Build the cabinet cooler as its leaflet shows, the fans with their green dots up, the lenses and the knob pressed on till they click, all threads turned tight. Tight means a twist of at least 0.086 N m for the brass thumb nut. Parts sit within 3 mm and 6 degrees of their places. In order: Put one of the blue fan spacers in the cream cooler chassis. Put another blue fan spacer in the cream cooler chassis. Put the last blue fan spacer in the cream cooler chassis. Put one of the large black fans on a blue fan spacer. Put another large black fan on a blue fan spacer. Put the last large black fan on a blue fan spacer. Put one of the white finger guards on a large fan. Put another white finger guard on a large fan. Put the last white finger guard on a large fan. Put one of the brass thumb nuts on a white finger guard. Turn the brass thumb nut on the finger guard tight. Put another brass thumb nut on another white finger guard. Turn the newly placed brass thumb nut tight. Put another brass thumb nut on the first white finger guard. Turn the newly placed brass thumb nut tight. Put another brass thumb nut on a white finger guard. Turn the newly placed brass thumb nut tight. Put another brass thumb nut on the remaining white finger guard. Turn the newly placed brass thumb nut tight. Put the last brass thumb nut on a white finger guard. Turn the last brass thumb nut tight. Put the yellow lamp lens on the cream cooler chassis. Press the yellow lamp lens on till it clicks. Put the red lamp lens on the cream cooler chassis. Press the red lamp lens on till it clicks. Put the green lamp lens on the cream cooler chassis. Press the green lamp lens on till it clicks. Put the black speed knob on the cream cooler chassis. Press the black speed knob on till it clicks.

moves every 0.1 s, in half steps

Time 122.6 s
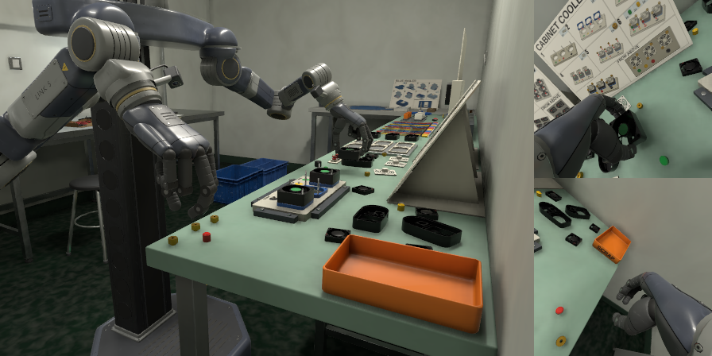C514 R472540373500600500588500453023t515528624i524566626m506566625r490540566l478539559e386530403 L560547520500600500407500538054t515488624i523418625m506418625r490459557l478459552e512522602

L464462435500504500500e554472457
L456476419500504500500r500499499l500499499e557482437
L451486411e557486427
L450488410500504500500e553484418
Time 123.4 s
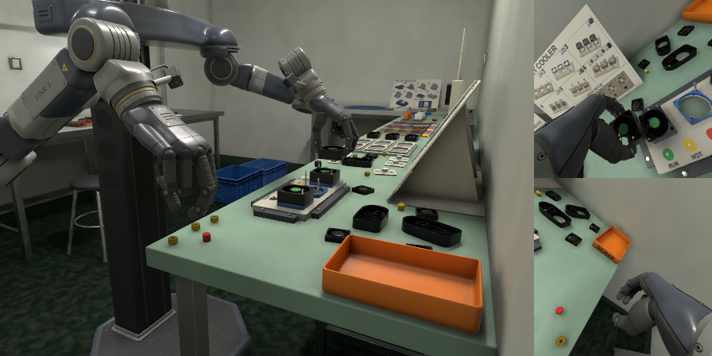C514 R472540373500600500588500453023t515528624i524566626m506566625r490540566l478539559e386530404 L540541482500600500410500543054t515488624i523418625m506418625r490458556l478458551e533514569

L451490411500504500500e518484396
L450492413500504500500e508486396
L450494413498504499500e500486401
L455500421498504499500e493488411
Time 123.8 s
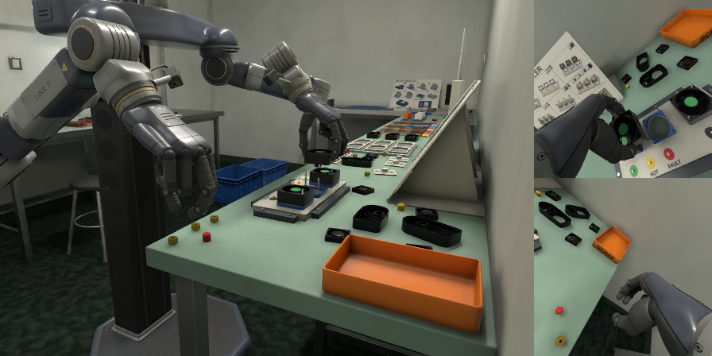C514 R472540373500600500588500453023t515528624i524566626m506566625r490540566l478539559e386530404 L531540464500600500411500545054t515488624i523418625m506418625r490458556l478458551e535510546

L462512435e488498429
L474516456499502502500e490504457
L488512482
L497508498
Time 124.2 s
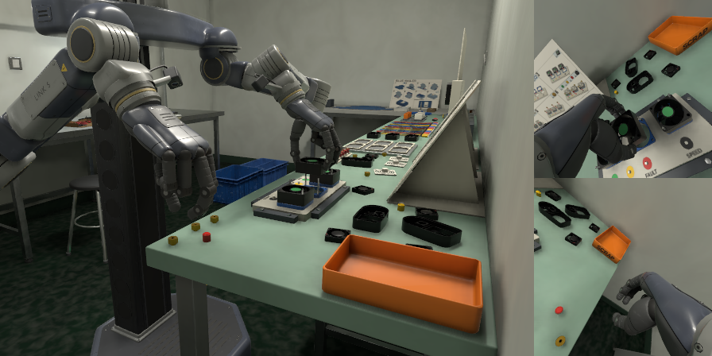C514 R472540373500600500588500453023t515528624i524566626m506566625r490540566l478539559e386530403 L525543453500600500412500547054t515488624i523418625m506418625r490458556l478458551e533510536

hold
L499502504
hold
L499500502
hold
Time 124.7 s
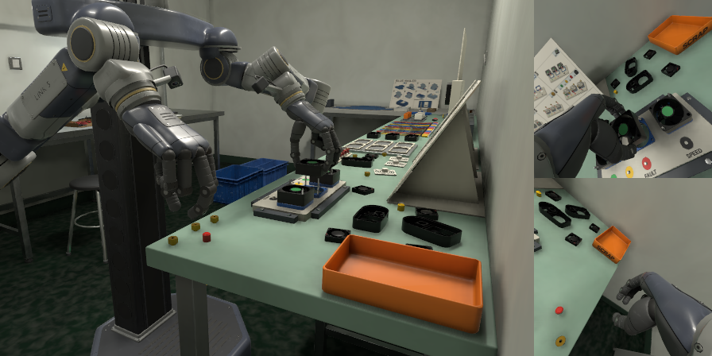C514 R472540373500600500588500453023t515528624i524566626m506566625r490540566l478539559e386530403 L525543453500600500412500547054t515488624i523418625m506418625r490458556l478458551e533511536

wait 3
Lt500477497m500511498r500499499
L499498504
hold
L499498504
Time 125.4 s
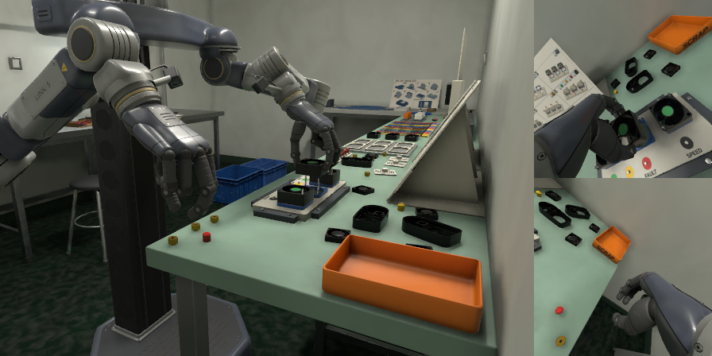C514 R472540373500600500588500453023t515528624i524566626m506566625r490540566l478539559e386530403 L525543454500600500412500547054t514488624i523419625m506418625r490457556l478458551e533511536

hold
hold
L499502502
L500506500
L500508500
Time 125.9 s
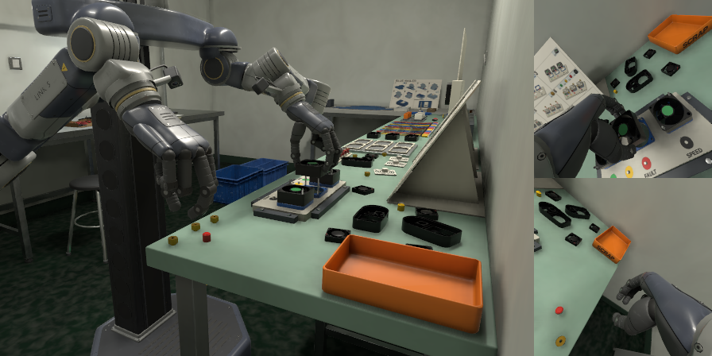C514 R472540373500600500588500453023t515528624i524566626m506566625r490540566l478539559e386530403 L525544454500600500412500547054t514488624i523419625m506418625r490457556l478458551e533511536

L499508502499500497500
Lt502477497
hold
hold
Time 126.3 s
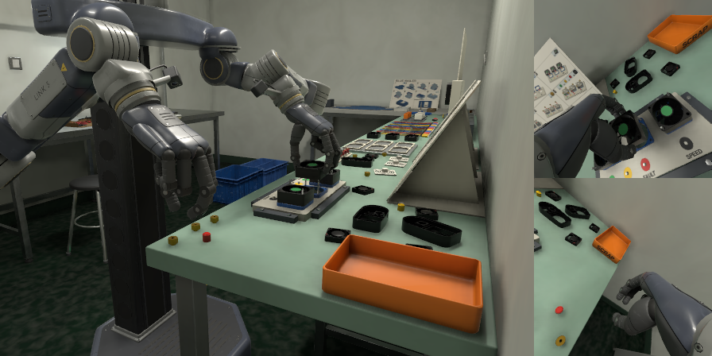C514 R472540373500600500588500453023t515528624i524566626m506566625r490540566l478539559e386530403 L525545453501600500412501547054t514488624i524419625m506418625r490457556l478458551e533511536

L501496506
L501490506
L499490504
L499492502t503477496
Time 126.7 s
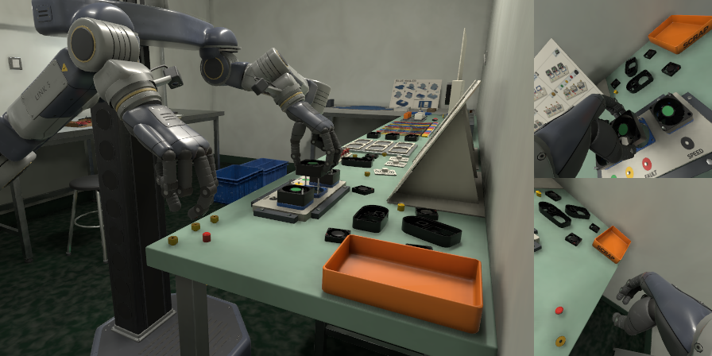C514 R472540373500600500588500453023t515528624i524566626m506566625r490540566l478539559e386530403 L525544454501600500412500547054t514488625i523419625m506418625r490457556l478458551e533511536

L499494502
hold
hold
hold
L499502502499498502500
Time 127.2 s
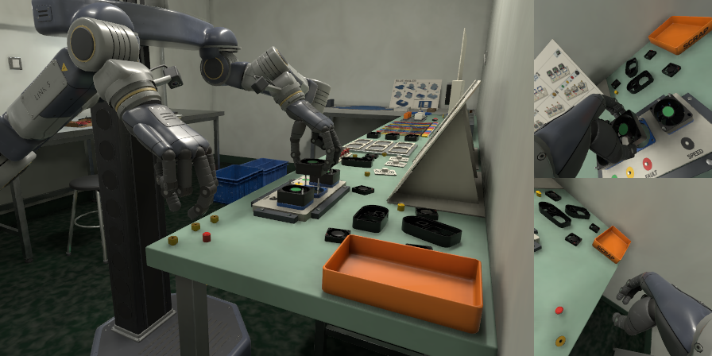C514 R472540373500600500588500453023t515528624i524566626m506566625r490540566l478539559e386530403 L525543454501600500412501547054t515488624i523418625m506418625r490457556l478458551e533511536

L497508501
L497508501
L499508502
hold
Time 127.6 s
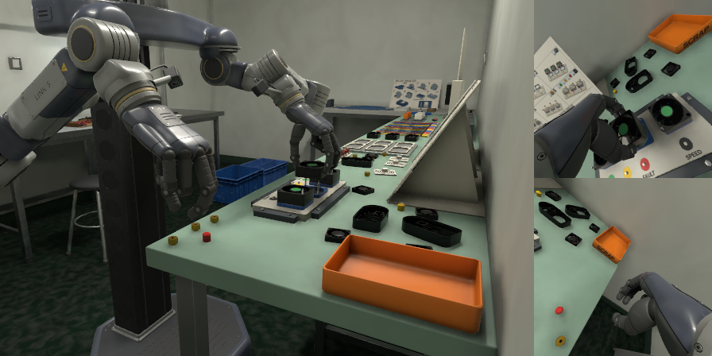C514 R472540373500600500588500453023t515528624i524566626m506566625r490540566l478539559e386530403 L525545453500600500411500546054t515488624i523418625m506418625r490457556l478458551e533512536

hold
hold
L499512502
L499528502
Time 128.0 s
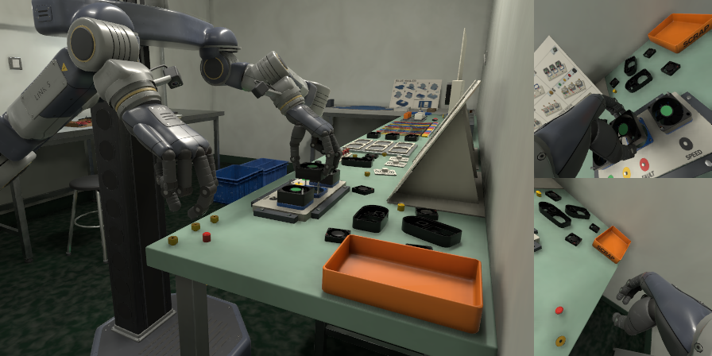C514 R472540373500600500588500453023t515528624i524566626m506566625r490540566l478539559e386530403 L525546453500600500411500546054t515488624i523418625m506418625r490457556l478458551e533513536

L499530502
L499526502e498508506
L499520502
L501512503
